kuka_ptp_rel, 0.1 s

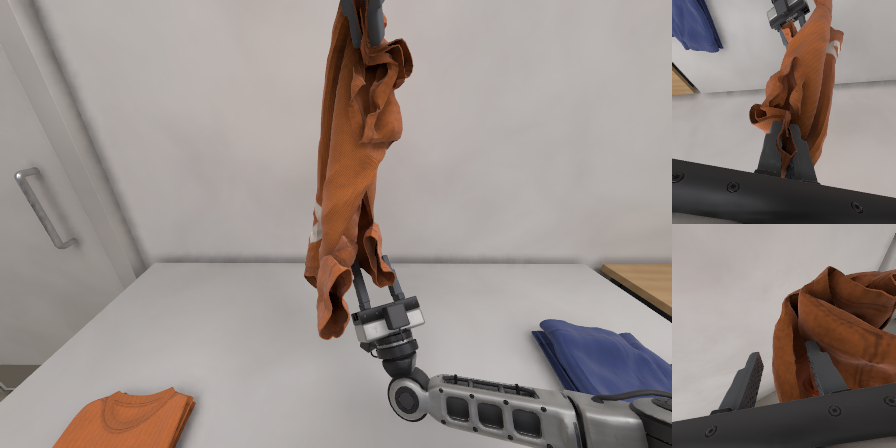R joints 49 33 -89 97 90 73 -50, 510 -65 1090, 72 25 64, -33 94 0, 49. L joints 133 6 -71 62 -79 102 -140, 437 -32 1430, 46 -26 -85, 43 90 -4, 7. Torso joints 466. Base. Head 0 27. Camera 132 0 1369, 89 0 -45, 0 -100 0

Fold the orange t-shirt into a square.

R: PTP_REL {A1 0.23, A2 -0.29, A3 0.22, A4 -0.28, A5 0.21, A6 -0.30, A7 -0.02}
L: GRIP(4.9)
